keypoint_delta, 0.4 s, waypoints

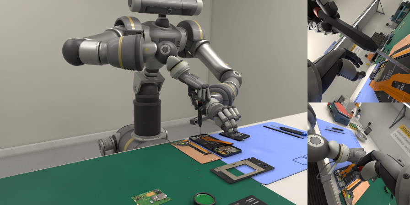R 145 185 740, 9 100 -2, 88 -9 -47, 4, tips 13 30 104, 21 47 106, 5 46 105, -9 34 54, -18 33 49. L 226 242 657, 30 57 -76, 14 76 63, 19, tips 13 -24 104, 20 -55 105, 6 -55 105, -8 -34 56, -18 -32 50. Camera 298, 0 23 97, 100 0 0

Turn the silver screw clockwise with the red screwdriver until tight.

R482501485519499511512498518t500509497i499495498m500497498r500500498l501500499 L500500500501503503499496497t500501500i501500500m500500500r500500500l500500500
